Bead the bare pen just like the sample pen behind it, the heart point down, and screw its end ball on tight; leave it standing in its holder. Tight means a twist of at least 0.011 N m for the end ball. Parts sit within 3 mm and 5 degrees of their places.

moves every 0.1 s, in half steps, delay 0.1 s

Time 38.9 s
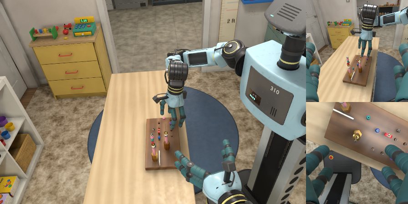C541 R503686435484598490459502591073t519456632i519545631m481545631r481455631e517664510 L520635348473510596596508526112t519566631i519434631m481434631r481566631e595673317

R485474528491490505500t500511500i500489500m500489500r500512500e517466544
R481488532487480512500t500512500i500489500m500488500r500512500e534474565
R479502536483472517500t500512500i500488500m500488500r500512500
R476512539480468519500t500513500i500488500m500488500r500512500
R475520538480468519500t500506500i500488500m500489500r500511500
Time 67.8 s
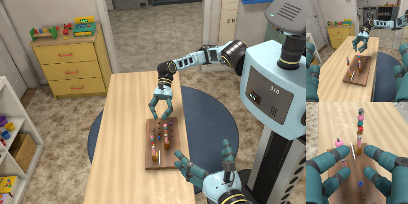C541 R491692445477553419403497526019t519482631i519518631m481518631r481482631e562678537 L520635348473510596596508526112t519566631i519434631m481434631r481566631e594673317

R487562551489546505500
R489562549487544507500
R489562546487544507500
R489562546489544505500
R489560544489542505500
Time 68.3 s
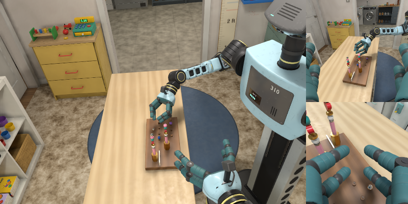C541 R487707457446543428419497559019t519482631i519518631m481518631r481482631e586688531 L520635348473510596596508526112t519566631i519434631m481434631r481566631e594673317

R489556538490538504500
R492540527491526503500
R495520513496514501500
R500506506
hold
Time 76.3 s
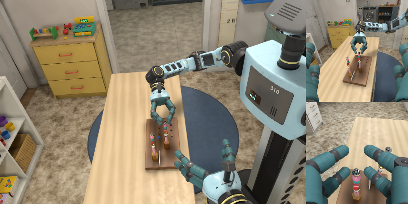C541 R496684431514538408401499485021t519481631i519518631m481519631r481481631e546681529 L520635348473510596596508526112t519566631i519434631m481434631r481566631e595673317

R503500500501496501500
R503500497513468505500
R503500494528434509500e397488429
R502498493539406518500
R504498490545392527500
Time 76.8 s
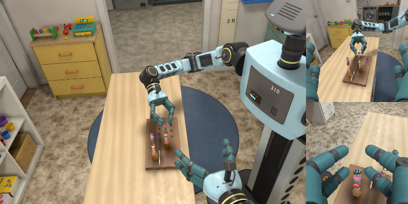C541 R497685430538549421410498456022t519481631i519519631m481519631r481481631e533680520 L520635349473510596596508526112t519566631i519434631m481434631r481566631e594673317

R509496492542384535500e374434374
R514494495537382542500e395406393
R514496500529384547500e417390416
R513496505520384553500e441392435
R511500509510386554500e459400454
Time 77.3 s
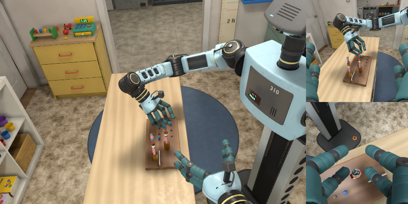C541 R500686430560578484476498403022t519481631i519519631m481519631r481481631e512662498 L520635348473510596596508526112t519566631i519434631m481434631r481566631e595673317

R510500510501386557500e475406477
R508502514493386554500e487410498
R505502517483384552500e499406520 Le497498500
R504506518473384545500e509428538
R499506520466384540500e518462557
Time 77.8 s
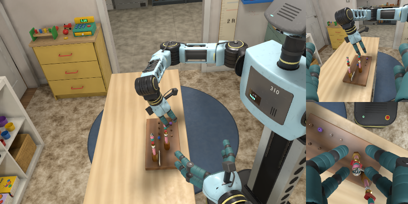C541 R500687433526596514552499415022t519481631i519519631m481519631r481481631e509646497 L520635348473510596596508526112t519566631i519434631m481434631r481566631e595673317

R494506517465382530500e522490561
R488504514467380520500e523504556
R486502511477378511500e517504539
R483500505487376504500
R482500501496374501500
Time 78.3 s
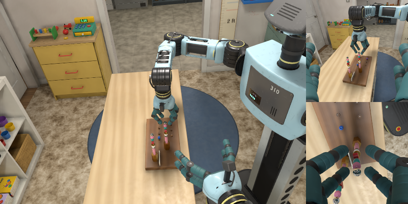C541 R497688436500600501600500496022t519481631i519519631m481519631r481481631e514642510 L520635348473510596596508526112t519566631i519434631m481434631r481566631e595673317

R482500495499372501500
R485500493500372500500
R486498488500372500500
R492498491500402500500e495498486
R496498496499444501500
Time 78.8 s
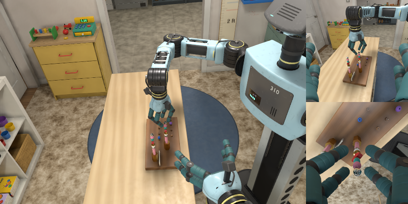C541 R493688434500600501564499577022t519481631i519519631m481519631r481481631e512643507 L520635348473510596596508526112t519566631i519434631m481434631r481566631e595673317

hold
hold
R501500501500500500500
hold
hold
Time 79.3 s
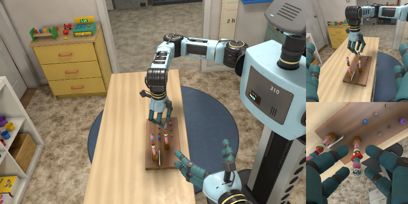C541 R493688434500600500556500583022t519481631i519519631m481519631r481481631e512642507 L520635348473510596596508526112t519566631i519434631m481434631r481566631e595673317

R497498494
R496498490
R499498484
R505500485
R508500482
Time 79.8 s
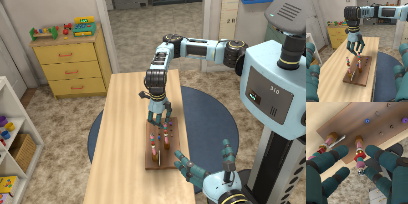C541 R492688432500600500556500583022t519481631i519519631m481521631r481481631e512642505 L520635348473510596596508526112t519566631i519434631m481434631r481566631e595673317

R506500480
R501498480m500497499
R495498483m500496499
R489498486m500495499
R482500490
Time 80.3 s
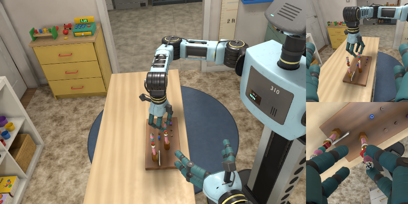C541 R492688428500600500556500583022t519481631i519519631m481522632r481481631e510642501 L521635348473510596596508526112t519566631i519434631m481434631r481566631e595673317

R479500495m500494499
R477500505
R480500514
R485498519
R494498522m500502500
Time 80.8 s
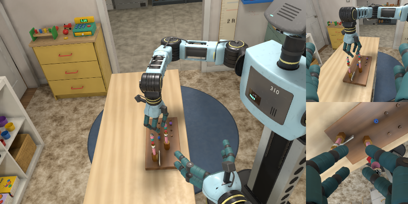C541 R488688428500600500557500582022t519481631i519519631m481515630r481481631e510642500 L520635348473510596596508526112t519566631i519434631m481434631r481566631e595673317

R501498521
R508500520m500503501
R512500519m500505501
R518500516
R522500512m500508502
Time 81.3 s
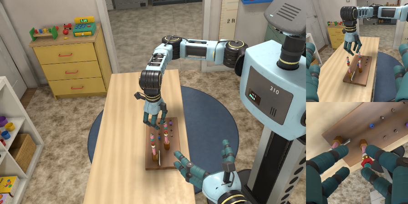C541 R488688432500600500556500583022t519481631i519519631m481516630r481481631e511643505 L520635348473510596596508526112t519566631i519434631m481434631r481566631e595673317

R524498505m500507502
R523498498
R519498491
R514500486m500499500
R510500485m500497499
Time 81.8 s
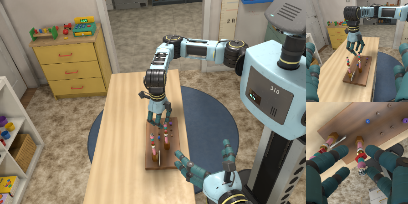C541 R492688432500600500556500583022t519481631i519519631m481522632r481481631e512643506 L521635348473510596596508526112t519566631i519434631m481434631r481566631e595673317

R506500483
R500500483m500496499
R495498480
R488498484m500495499
R482498487m500494499e495494483
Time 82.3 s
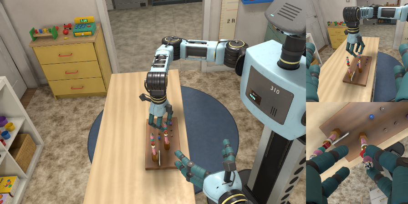C541 R492688428500600500556500583022t519481631i519519631m481522632r481481631e510643501 L521635348473510596596508526112t519566631i519434631m481434631r481566631e595673317

R477500497m500494498e497494491
R477500505
R481500512
R487498518m500501500
R492498521m500503501
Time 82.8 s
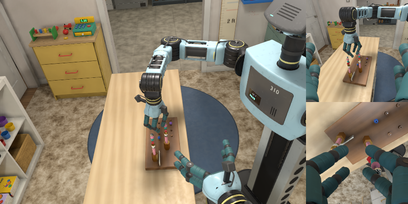C541 R487688428500600500556500583022t519481631i519519631m481516630r481481631e510642501 L520635348473510596596508526112t519566631i519434631m481434631r481566631e595673317

R499500523
R507500521
R514500520m500503501
R518500516m500505502
R522500512m500506502
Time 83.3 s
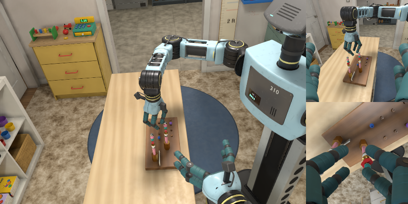C541 R488688432500600500556500583022t519481631i519519631m481517630r481481631e511642505 L520635348473510596596508526112t519566631i519434631m481434631r481566631e595673317

R523498503m500505502
R523498498
R519498491
R516500488
R512500483m500499499
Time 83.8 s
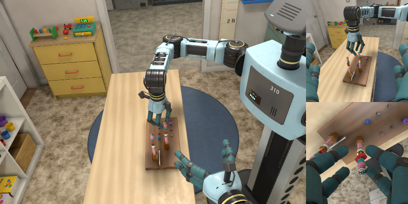C541 R492688432500600500556500583022t519481631i519519631m481522632r481481631e512643505 L520635348473510596596508526112t519566631i519434631m481434631r481566631e595673317

R505498482
R499498482m500498499
R493498481m500497499
R488498484m500495499
R483500488m500494498
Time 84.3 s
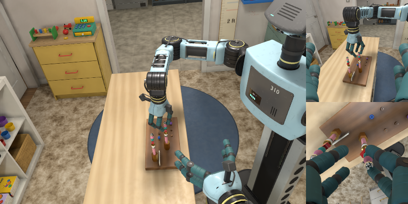C541 R492688428500600500556500583022t519481631i519519631m481524632r481481631e510643501 L521635348473510596596508526112t519566631i519434631m481434631r481566631e595673317

R479500495m500493498
R477500505
R480500514m500497499
R487498518m500500501
R495498521m500502501
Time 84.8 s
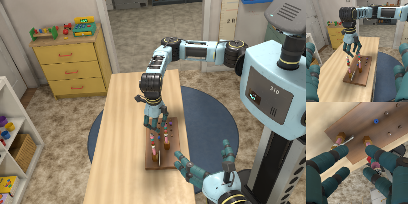C541 R487688428500600500556500583022t519481631i519519631m481516630r481481631e510643501 L520635348473510596596508526112t519566631i519434631m481434631r481566631e595673317

R499498523
R507500521m500503501
R512500519m500504501
R518500516m500505501
R522500512m500507502
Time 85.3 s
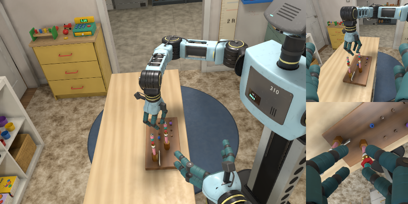C541 R488688432500600500556500583022t519481631i519519631m481517630r481481631e511643505 L520635348473510596596508526112t519566631i519434631m481434631r481566631e595673317

R524500505
R524500499m500504501
R518498502e504492504
R514498509m500499500
R510498510m500497499
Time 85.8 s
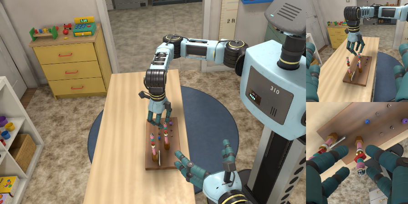C541 R492688433500600500556500583022t519481631i519519631m481522632r481481631e512643506 L520635348473510596596508526112t519566631i519434631m481434631r481566631e595673317

hold
R504500504
hold
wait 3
R499498496
R496498490
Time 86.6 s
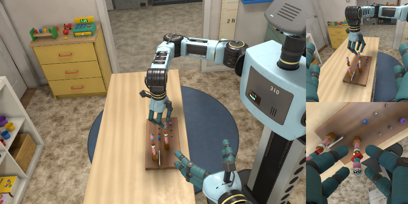C541 R493688434500600500556500583022t519481631i519519631m481519631r481481631e512642507 L520635348473510596596508526112t519566631i519434631m481434631r481566631e595673317

R498498486
R505500485
R506500483
R505500482
R499498482m500497500
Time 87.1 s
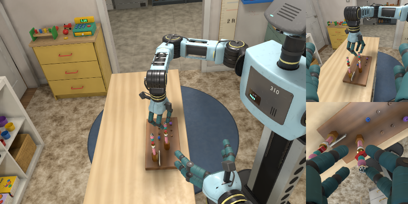C541 R493688431500600500556500583022t519481631i519519631m481522631r481481631e511642504 L521635348473510596596508526112t519566631i519434631m481434631r481566631e595673317

R495500480
R488500484m500495499
R482500490m500494499
R479500498m500494499
R477500505m500496499
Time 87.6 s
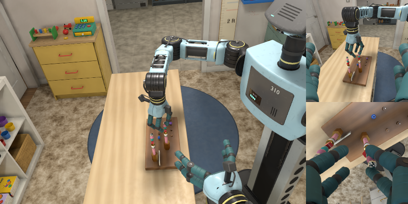C541 R491688427500600500557500582022t519481631i519519631m481518631r481481631e510642500 L521635348473510596596508526112t519566631i519434631m481434631r481566631e595673317

R481500512
R487498518
R494498520m500502500
R499498523m500503501
R507500521
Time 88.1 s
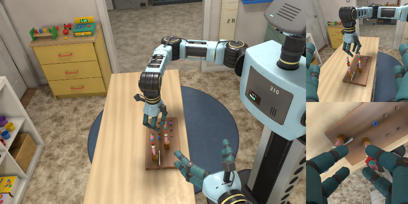C541 R487688430500600500557500582022t519481631i519519631m481516630r481481631e511642502 L520635348473510596596508526112t519566631i519434631m481434631r481566631e595673317

R512500522m500504501
R518500522
R522500520m500505501
R527498513m500504501
R528498506m500502500
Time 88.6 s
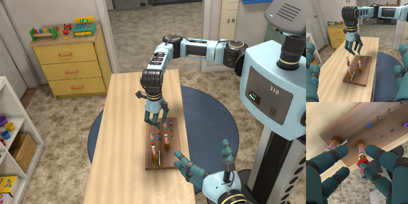C541 R489688434500600500556500583022t519481631i519519631m481519631r481481631e512642506 L520635348473510596596508526112t519566631i519434631m481434631r481566631e595673317

R521498502m500499500
Rm500499500
hold
R503500500
hold
hold
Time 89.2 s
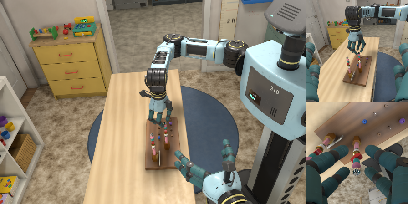C541 R493688434500600500556500583022t519481631i519519631m481519631r481481631e513643508 L520635348473510596596508526112t519566631i519434631m481434631r481566631e595673317

R501502499t500505500i500495500m500494500r500504500
hold
R501502499t500505500i500495500m500494500r500504500
Rt500505500i500494500m500494500r500504500
Rt500505500i500495500m500497500r500504500
Rt500505500i500495500m500499499r500504500
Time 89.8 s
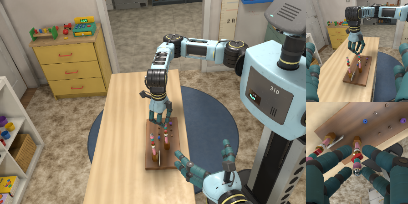C541 R493688434500600500556500583011t519487631i519514631m481514632r481485631e512643507 L520635348473510596596508526112t519566631i519434631m481434631r481566631e595673317

Rt500505500i500494500m500500499r500502500
R503500500500502500500t500505500i500494500r500499500
R504500504500520500500t500505500i500495500r500499500
R507500507500544500500t500501499i500498499m500495499r500504499
R512500510500580500500i500498498e505498511
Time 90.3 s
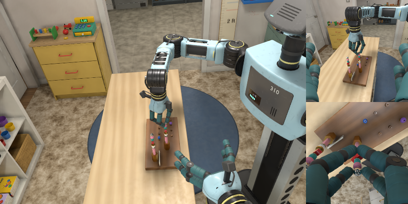C541 R493689434500600500561500579000t519494632i519507632m481515631r481486631e513643508 L520635348473510596596508526112t519566631i519434631m481434631r481566631e595673317

R517500512500606500500t500502499i500496498m500493499r500507499e505496511
R520498509500622500500e505494511
R521498508500628500500e504494507
R523498503500630500500m500495498
R523500501501630499500t500502499r500505498
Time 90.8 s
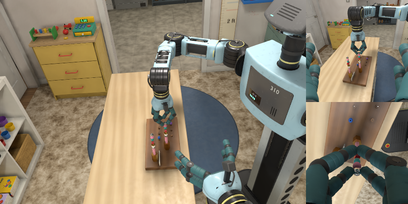C541 R496689436500600500599500510000t519494631i519507631m481512632r481487632e514642510 L520635348473510596596508526112t519566631i519434631m481434631r481566631e595673317

R523498495501630499500
R521498491501630499500
R519498488500630500500
R516500485500630500500e493494484
R512500483500630500500e493494487
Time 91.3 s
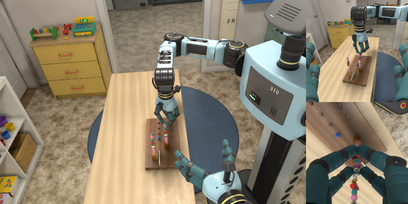C541 R500689434500600501565500424000t519494631i519507631m481512631r481487632e513642509 L520635348473510596596508526112t519566631i519434631m481434631r481566631e595673317

R510498482500630500500e492494483
R506498480499630501500e492496480
R501498480499630501500e492496480
R495498480499630501500e492496480
R492498483500630500500e492500480
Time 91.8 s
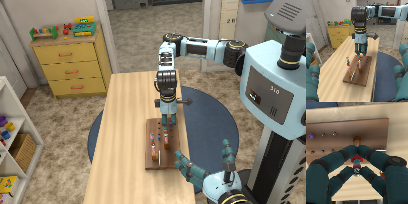C541 R501689430500600501474501403000t519494631i519507631m481512631r481487632e511641505 L520635348473510596596508526112t519566631i519434631m481434631r481566631e595673317

R489498486499630501500e493498481
R488500487499628501500e495498486
R485500490499628501500e496494487
R483498494499630501500
R480498499500630500500
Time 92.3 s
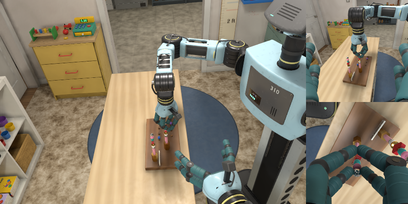C541 R499689427500600500410500457000t519494631i519507631m481512631r481487632e510640502 L520635348473510596596508526112t519566631i519434631m481434631r481566631e595673317

R480498505500630500500
R481498509500630500500
R483498511500628503500
R487498512501612501500e503494509
R493498513500592500500
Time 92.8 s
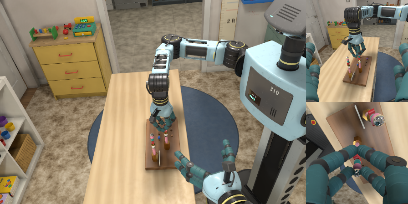C541 R494689427500600500418500557000t519494631i519507631m481513631r481487632e510640502 L520635348473510596596508526112t519566631i519434631m481434631r481566631e595673316

R496498510500572500500
R497500508500558500500
R498498507501544501500
R500498506500534500500
R503498506500522500500
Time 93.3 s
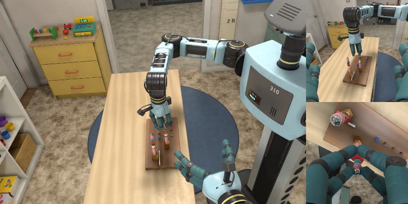C541 R492689429500600500455500589000t519494631i519507631m481513632r481487632e511640503 L520635348473510596596508526112t519566631i519434631m481434631r481566631e595673317

hold
hold
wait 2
Rt500498500i500501499m500498499r500502499
Rt500490500i500509500m500504499r500495499
Rt500485500i500514500m500508500r500491500
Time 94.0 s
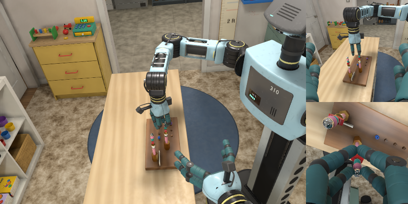C541 R492689429500600500461500592000t519493631i519507631m481513632r481487632e511640504 L520635348473510596596508526112t519566631i519434631m481434631r481566631e595673317

Rt500487500i500514500m500509499r500491499
Ri500509500
Rm500503500r500497500
hold
R501496501
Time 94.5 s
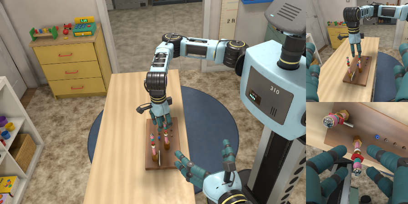C541 R492689429500600500461500592027t519478631i519522631m481522631r481478631e511640503 L520635348473510596596508526112t519566631i519434631m481434631r481566631e595673317

R501480501
R504462502
R513442507
R525430515
R539428524
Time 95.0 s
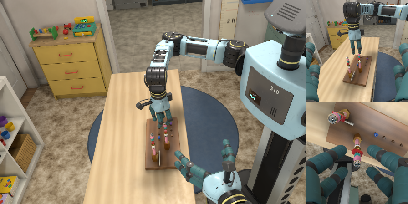C541 R493682430500600500461500592028t519478631i519522631m481522631r481478631e511638503 L520635348473510596596508526112t519566631i519434631m481434631r481566631e595673317

R547434529
R547446529
R542456527e512478519
R528472518e508484512
hold
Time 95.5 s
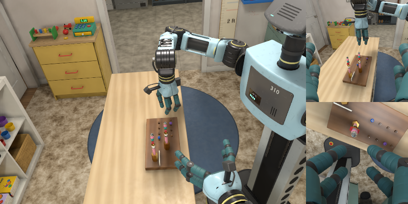C541 R502669436500600500461500592028t519478631i519522631m481522631r481478631e514633509 L521635348473510596596508526112t519566631i519434631m481434631r481566631e595673317

hold
R504500502500500500500
hold
hold
R487514493t500501500i500499500m500499500r500501500
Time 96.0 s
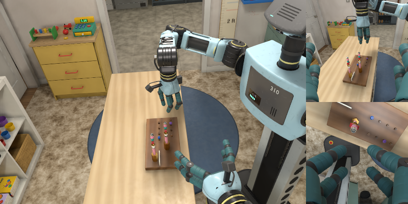C541 R503669436500600500461500592028t519478631i519522631m481522631r481478631e514633509 L520635348473510596596508526112t519566631i519434631m481434631r481566631e595673317

R472530485t500506498i500491497m500491497r500509497
R457552475t500503500i500497500m500497500r500503500
R450564470t500507498i500489497m500489497r500511497
R457570475t500498501i500502501m500502501r500499501
R469566482t500498501r500498501
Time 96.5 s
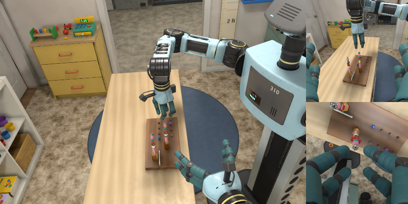C541 R495679431501600500461500592014t519484630i519514630m481514630r481485630e512636504 L520635348473510596596508526112t519566631i519434631m481434631r481566631e595673317

R483556491t500497501
R494544497
R500528500
hold
hold
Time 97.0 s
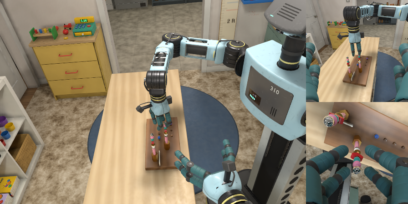C541 R492688430500600500461500592022t519481631i519519631m481519631r481481631e511640504 L520635348473510596596508526112t519566631i519434631m481434631r481566631e595673317

hold
hold
R504500496500458500500
R509500489500414500500e496498490
R514498486500382500500e495500486
R519498488500372500500e496500490
